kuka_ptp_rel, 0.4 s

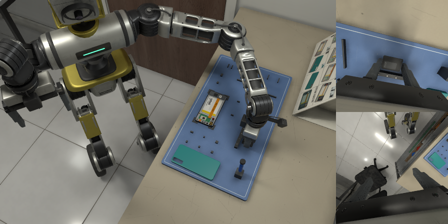R joints 155 36 -120 94 -41 101 -131, 359 -183 381, 0 0 -100, 0 100 0, 110. L joints 76 59 -81 74 -96 85 55, 498 413 23, 0 0 -100, 65 -76 0, 53. Torso joints 343. Base. Camera 910 -45 1059, -52 19 -83, 40 92 -4

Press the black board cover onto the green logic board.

L: PTP_REL {A1 0.41, A2 0.15, A3 0.17, A4 0.24, A5 0.08, A6 0.58, A7 0.06}
L: GRIP(51.6)
